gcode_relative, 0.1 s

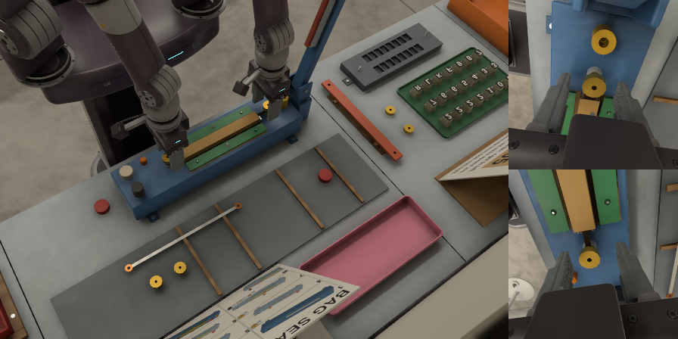R 331 -52 101, 0 -1 -100, 100 1 0, 52. L 324 207 88, -1 0 -100, 100 0 -1, 52. Base. Camera 868 -244 973, -40 32 -86, 56 83 5

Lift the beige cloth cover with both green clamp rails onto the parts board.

T1 G91 G1 X-0.4 Y-0.3 Z-9.0
T2 G91 G1 X0.2 Y0.4 Z-4.9
